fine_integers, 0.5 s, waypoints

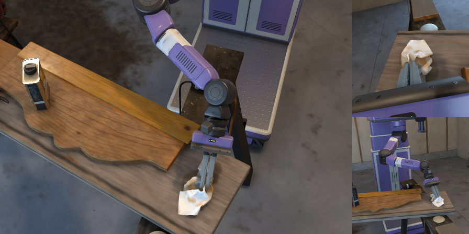R 1014 84 816, 74 7 -67, 10 -99 0, 3. Camera 1563 176 1959, -54 -17 -83, -30 95 0
101360,8394,81648,-28294,-1477,-12655,315

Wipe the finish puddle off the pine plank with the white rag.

102026,5054,81232,-28334,-1492,-12530,501
